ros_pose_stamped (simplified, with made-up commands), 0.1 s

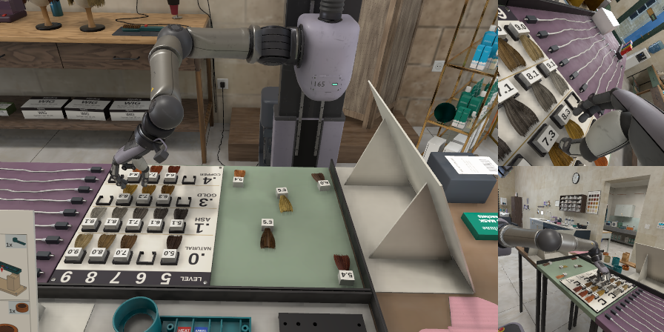R 462 -491 922, -2 1 -100, 2 -100 -1, 34, tips 12 16 105, 20 62 105, 5 63 106, -8 34 55. Base. Camera 1108 -225 1433, -82 0 -58, -1 100 1
pose: {position: {x: 0.4625, y: -0.4913, z: 0.9222}, orientation: {x: -1.000, y: -0.009, z: 0.008, w: 0.004}}
gripper: {position: 0.0335}
thumb: {thumb_x: 0.0124, thumb_y: 0.0163, thumb_z: 0.1046}
index: {index_x: 0.0201, index_y: 0.0621, index_z: 0.1051}
middle: {middle_x: 0.0052, middle_y: 0.0627, middle_z: 0.1056}
ring: {ring_x: -0.0082, ring_y: 0.0338, ring_z: 0.0553}
base: {forward: 0.0000, left: 0.0000, turn_left: 0.000}

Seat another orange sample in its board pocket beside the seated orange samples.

pose: {position: {x: 0.4385, y: -0.4145, z: 0.9333}, orientation: {x: -1.000, y: -0.001, z: 0.009, w: 0.004}}
thumb: {thumb_x: 0.0125, thumb_y: 0.0161, thumb_z: 0.1046}
index: {index_x: 0.0201, index_y: 0.0615, index_z: 0.1052}
ring: {ring_x: -0.0082, ring_y: 0.0338, ring_z: 0.0554}
base: {forward: 0.0001, left: -0.0001, turn_left: 0.000}
